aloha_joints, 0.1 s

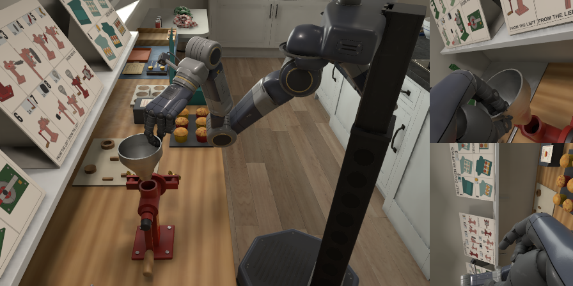R joints -8 -40 70 126 138 -94 55, 220 -216 385, 7 87 48, 90 15 -41, 29, tips 15 16 124, 15 77 125, 7 43 74, -10 40 66, -21 39 60. L joints 11 48 30 121 -52 -105 -1, 328 511 330, 6 20 -98, -16 -97 -21, 0, tips 15 -41 123, 23 -51 125, 7 -53 125, -10 -43 56, -22 -42 51. Torso joints 609. Base. Camera -121 1083 781, 38 -75 -54, -88 -47 2
[0.185, 0.836, 0.524, 2.114, -0.904, -1.831, -0.018, 0.00, 0.015, -0.041, 0.123, 0.023, -0.051, 0.125, 0.007, -0.053, 0.125, -0.010, -0.043, 0.056, -0.022, -0.042, 0.051, -0.143, -0.701, 1.219, 2.204, 2.416, -1.639, 0.964, 0.30, 0.015, 0.016, 0.124, 0.015, 0.077, 0.125, 0.007, 0.043, 0.074, -0.010, 0.040, 0.066, -0.021, 0.039, 0.060, 0.609, 0.000, 0.000, 0.000]

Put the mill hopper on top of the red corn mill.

[0.183, 0.826, 0.528, 2.115, -0.899, -1.826, -0.013, 0.00, 0.022, -0.074, 0.105, 0.019, -0.032, 0.116, 0.005, -0.036, 0.114, -0.010, -0.044, 0.055, -0.022, -0.042, 0.051, -0.143, -0.701, 1.219, 2.204, 2.416, -1.639, 0.963, 0.30, 0.015, 0.015, 0.124, 0.014, 0.077, 0.125, 0.006, 0.043, 0.074, -0.010, 0.040, 0.065, -0.021, 0.039, 0.059, 0.609, 0.000, 0.000, 0.000]
